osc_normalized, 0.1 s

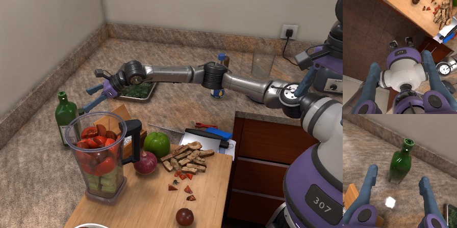R 605 -739 207, 77 -38 -51, -44 -90 1, 100. L 306 -32 509, 0 0 -100, 0 -100 0, 100. Camera 852 255 889, -42 -68 -61, -85 52 0

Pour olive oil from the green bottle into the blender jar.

[0.035, -0.019, -0.019, 0.000, 0.000, 0.000, -1.00, 0.000, 0.000, 0.000, 0.000, 0.000, 0.000, -1.00]
